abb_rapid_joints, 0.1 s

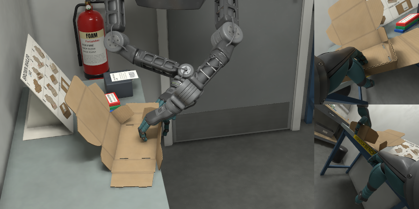R joints 30 -3 -91 74 -29 -96 107, 428 86 747, 41 -15 -90, 85 -29 44, 96, tips 15 -19 120, 21 112 121, 4 111 123, -12 111 119. L joints 55 17 -50 42 87 -61 -57, 670 122 836, -8 -14 -99, -47 88 -8, 62, tips 15 -8 124, 21 -85 125, 4 -87 125, -12 -86 122. Torso joints 382. Base. Camera 2157 675 1897, -81 -29 -51, -31 95 -5
T_ROB_R: MoveAbsJ [30.3,-2.6,-91.3,74.1,-29.1,-96.4,106.7], vmax, fine, tool0;
T_ROB_R: g_MoveTo 96.0;
T_ROB_R: Set_thumb [14.9,-19.1,119.7];
T_ROB_R: Set_index [21.4,111.6,121.3];
T_ROB_R: Set_middle [4.1,111.0,122.6];
T_ROB_R: Set_ring [-12.5,111.2,118.7];
T_ROB_L: MoveAbsJ [54.6,16.9,-49.6,41.9,87.0,-61.0,-56.8], vmax, fine, tool0;
T_ROB_L: g_MoveTo 62.4;
T_ROB_L: Set_thumb [15.0,-8.5,124.3];
T_ROB_L: Set_index [21.1,-84.8,125.3];
T_ROB_L: Set_middle [3.6,-86.9,125.2];
T_ROB_L: Set_ring [-12.4,-86.0,121.6];
Set_torso [382.2];
Set_base [0.0,0.0,0.0];

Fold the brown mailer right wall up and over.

T_ROB_R: MoveAbsJ [31.4,-1.5,-90.5,78.7,-30.0,-99.8,104.1], vmax, fine, tool0;
T_ROB_R: g_MoveTo 93.2;
T_ROB_R: Set_thumb [14.9,-10.1,123.7];
T_ROB_R: Set_index [21.4,97.6,125.3];
T_ROB_R: Set_middle [4.1,99.0,125.6];
T_ROB_R: Set_ring [-12.5,101.2,121.7];
T_ROB_L: MoveAbsJ [54.1,16.9,-50.7,41.4,86.1,-61.8,-56.0], vmax, fine, tool0;
T_ROB_L: g_MoveTo 47.7;
T_ROB_L: Set_thumb [15.0,-8.3,124.3];
T_ROB_L: Set_index [21.1,-85.0,125.3];
T_ROB_L: Set_middle [4.6,-76.9,126.2];
T_ROB_L: Set_ring [-12.5,-85.9,121.7];
